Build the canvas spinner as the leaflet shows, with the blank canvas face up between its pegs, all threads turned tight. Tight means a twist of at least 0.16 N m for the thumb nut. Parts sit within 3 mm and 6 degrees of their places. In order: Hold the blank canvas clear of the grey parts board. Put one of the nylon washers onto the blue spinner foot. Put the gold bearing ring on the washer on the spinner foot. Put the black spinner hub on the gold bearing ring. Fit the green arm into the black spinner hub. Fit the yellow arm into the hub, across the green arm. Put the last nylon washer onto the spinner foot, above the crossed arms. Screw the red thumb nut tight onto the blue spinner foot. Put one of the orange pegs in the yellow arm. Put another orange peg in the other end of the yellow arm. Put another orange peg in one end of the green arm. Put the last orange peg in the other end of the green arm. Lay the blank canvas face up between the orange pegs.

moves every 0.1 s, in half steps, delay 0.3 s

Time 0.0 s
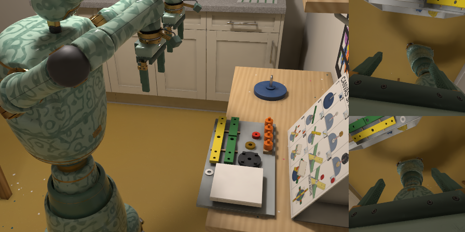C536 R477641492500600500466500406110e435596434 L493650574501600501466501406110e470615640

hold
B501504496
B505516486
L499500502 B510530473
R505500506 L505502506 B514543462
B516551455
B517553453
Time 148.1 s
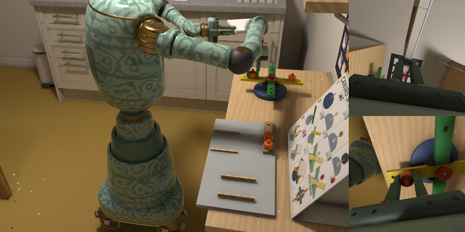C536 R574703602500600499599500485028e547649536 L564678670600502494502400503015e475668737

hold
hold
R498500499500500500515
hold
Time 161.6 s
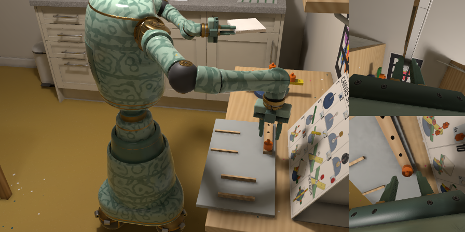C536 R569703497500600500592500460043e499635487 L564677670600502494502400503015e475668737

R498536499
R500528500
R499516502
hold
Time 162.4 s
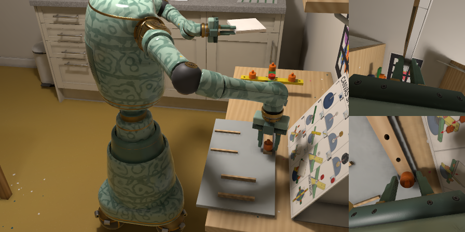C536 R569715497500600500591500459043e501637488 L564677670600502494502400503015e475668737

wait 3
R500470500
R499440502
R503416518
R508412540
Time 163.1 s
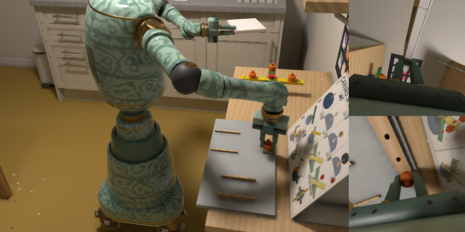C536 R569715497500600500591500459028e501637488 L564677670600502494502400503015e475668737

R517436572
R524466598
R528488610
R531494615
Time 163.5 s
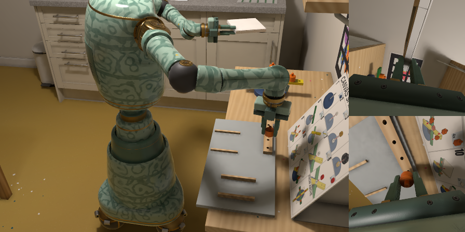C536 R570700501501600500591499459028e499635487 L564677670600502494502400503015e475668737

R529498614e570514537
R527498613500498500500e569506541
R529498614
R529498614
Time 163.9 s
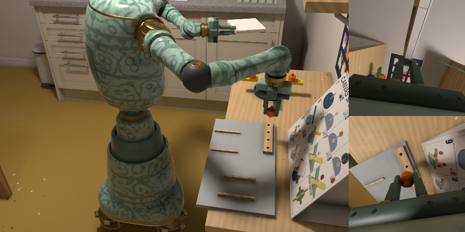C536 R575695522500600500591499459028e510638492 L564677670600502494502400503015e475668737

R527500613
R527498613502500501500
R528498612
R527498607
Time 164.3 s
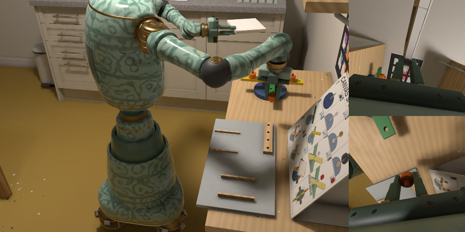C536 R582696546500600499592499460028e525640502 L564677670600502494502400503015e475668737

R523498593
R516498574
R508498542
hold
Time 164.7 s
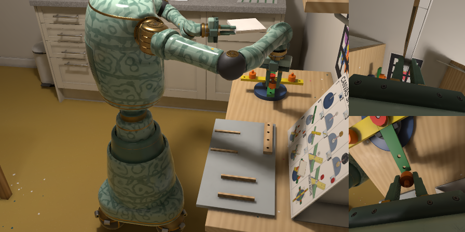C536 R587696569500600500592500460028e538642517 L564677670600502494502400503015e475668737

hold
R499500497
hold
hold
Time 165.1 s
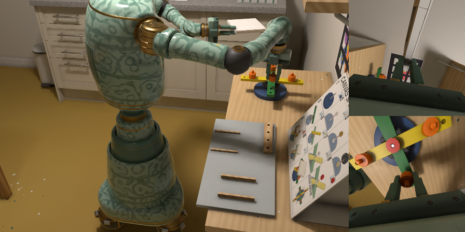C536 R590695580500600500592500460028e543643525 L564677670600502494502400503015e475668737

R496514492498500499500
R492526487
R493528489498500499500
R497518495
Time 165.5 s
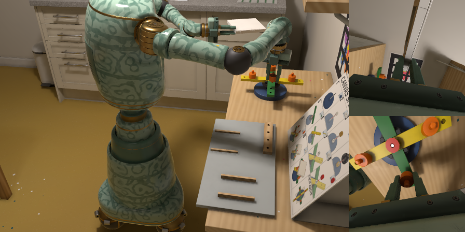C536 R590696579500600500592500460028e543643525 L564677670600502494502400503015e475668738

R498514499
R498510499
R498510499
R500512500
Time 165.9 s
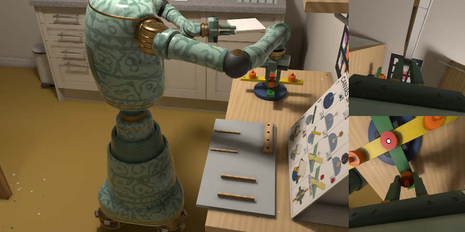C536 R589701577500600499592499460028e542645523 L564677670600502494502400503015e475668738

R499512502
R497510501
R498504499
hold
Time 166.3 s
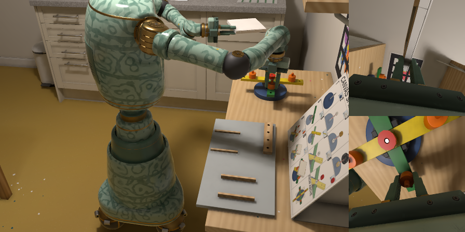C536 R589703577500600499592499460028e542646523 L564677670600502494502400503015e475668738

hold
hold
R500500500500500500515
hold
hold
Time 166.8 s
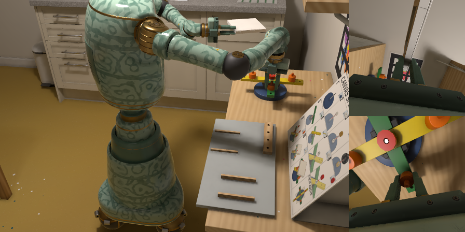C536 R589705578501600499592499460028e542647523 L564677670600502494502400503015e475668737

hold
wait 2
R498462499 L503502476501504498500
R497424497 L506506447501508498500
R492400485 L511512419501510498500
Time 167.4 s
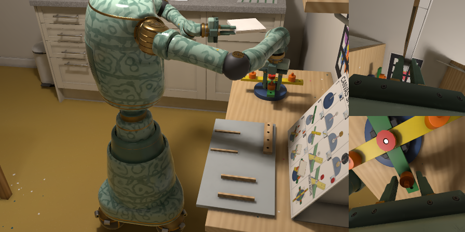C536 R589705578500600499592499460043e542647524 L564677670600502494502400503015e475668738

R484404465 L513514406503514499500
R472430437 L515516393503516499500
R461458412 L514516389501516498500e562500436
R455482398 L513518385501516498500e564496430
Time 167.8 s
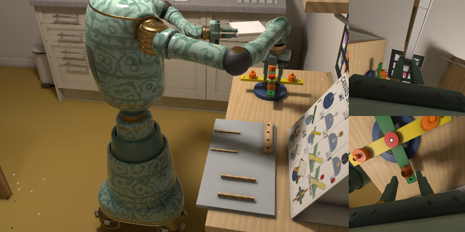C536 R588692577501600499592499460043e542641522 L566679661599501490502400503015e480671732

R453494395 L515514385503516497500
R453500395 L515518387503516499500
R453500395 L516516390501518498500
R455502398 L514516389501518498500
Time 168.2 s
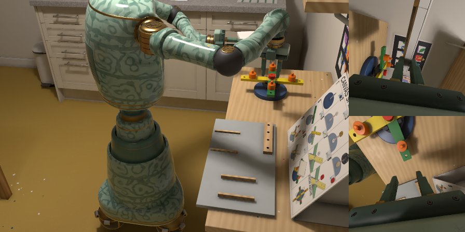C536 R583682563501600499592499460043e532636509 L569682641598500480501400502015e492673719

R456500400 L514516389503516497500
R462500415 L514516395503514499500
R469500432 L514514404501514498500
R482500463 L510510421501512498500
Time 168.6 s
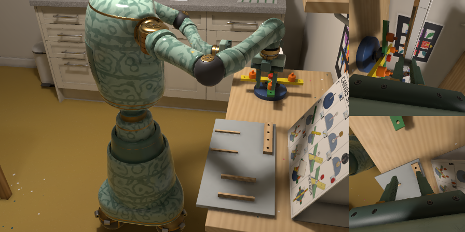C536 R572682539501600499592499460043e516636495 L572686615595499467499400501015e500675703

L508508442501510498500
R500498500 L504506468
hold
hold
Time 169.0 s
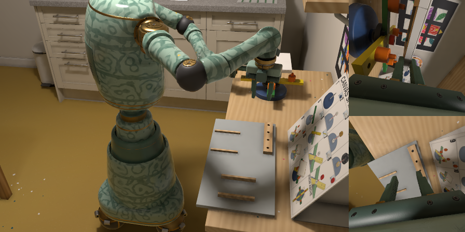C536 R566682525500600499592499460043e504635489 L575689594591498459498400500015e505675686

hold
L491502495497500501500
L482508490495502503500
L484516491496502501500
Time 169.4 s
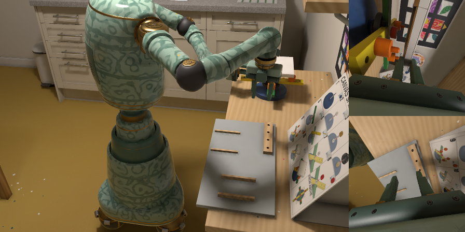C536 R566682525500600499592499460043e504635489 L576690590590498456498400500015e505674683

L495520496
L500518500
L499516502
L497516501
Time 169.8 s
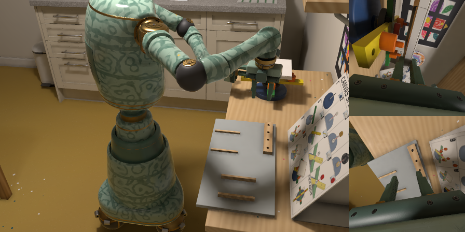C536 R566682525500600499592499460043e504635489 L573691589590498456499400503015e504676682

L497512501
L498506499
hold
hold
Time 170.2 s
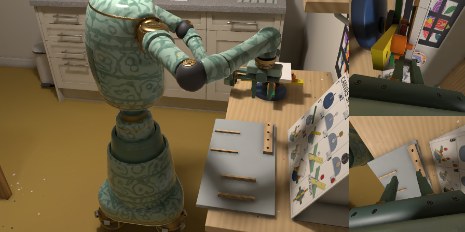C536 R566682525500600499592499460043e504635489 L573695589590497456499400503015e503678681

hold
L500500500500500500513
hold
hold
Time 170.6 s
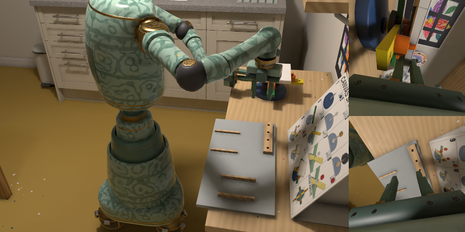C536 R566682525500600499592499460043e504635489 L573696589590497456498400503015e503678681

hold
L490498505
L476500511
L460498521
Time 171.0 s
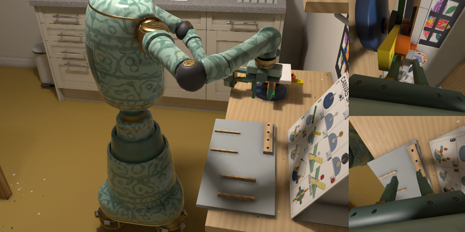C536 R566682525500600499592499460043e504635489 L573696589590497456498400503028e503678681

L445494527
L436482530499500502500
L435464528
L442454526
